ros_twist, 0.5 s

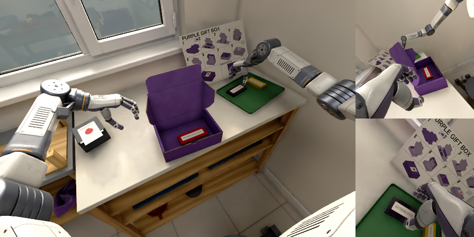R 715 -396 927, 0 0 -100, 99 17 0, 72, tips 15 4 125, 21 90 125, 4 90 126, -13 91 122, -27 93 108. L 605 203 1031, -22 -30 -93, -4 95 -30, 50, tips 16 -14 124, 21 -79 125, 4 -79 125, -12 -80 122, -28 -82 109. Base. Camera 157 179 1440, 65 -24 -72, -43 -90 -9

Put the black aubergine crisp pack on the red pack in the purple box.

right_twist: {linear: {x: -0.010, y: -0.007, z: -0.100}, angular: {x: 0.01, y: 0.01, z: 0.00}}
right_gripper: {position: 0.064}
right_thumb: {thumb_x: -0.001, thumb_y: 0.008, thumb_z: -0.001}
right_index: {index_x: 0.000, index_y: -0.011, index_z: 0.000}
right_middle: {middle_x: 0.000, middle_y: -0.010, middle_z: 0.000}
right_ring: {ring_x: 0.000, ring_y: -0.010, ring_z: 0.000}
right_little: {little_x: 0.000, little_y: -0.015, little_z: 0.001}
left_twist: {linear: {x: 0.000, y: 0.000, z: 0.000}, angular: {x: 0.00, y: 0.00, z: 0.00}}
left_gripper: {position: 0.050}
left_thumb: {thumb_x: 0.000, thumb_y: 0.000, thumb_z: 0.000}
left_index: {index_x: 0.000, index_y: 0.000, index_z: 0.000}
left_middle: {middle_x: 0.000, middle_y: 0.000, middle_z: 0.000}
left_ring: {ring_x: 0.000, ring_y: 0.000, ring_z: 0.000}
left_little: {little_x: 0.000, little_y: 0.000, little_z: 0.000}
cmd_vel: {linear: {x: 0.000, y: 0.000}, angular: {z: 0.000}}
